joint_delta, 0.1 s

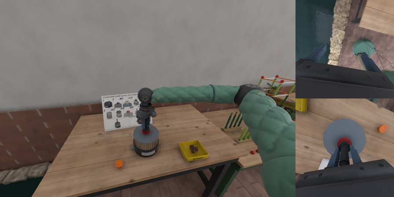R joints 95 44 -95 118 -88 87 -137, 662 -119 195, 0 -1 -100, -53 85 0, 33. L joints 114 106 -88 134 103 -112 30, 387 578 342, 0 0 -100, 0 -100 0, 110. Torso joints 630. Base. Camera 149 -16 641, 88 -19 -44, -21 -98 0

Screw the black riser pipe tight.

R500500500500501501500467 B500500500
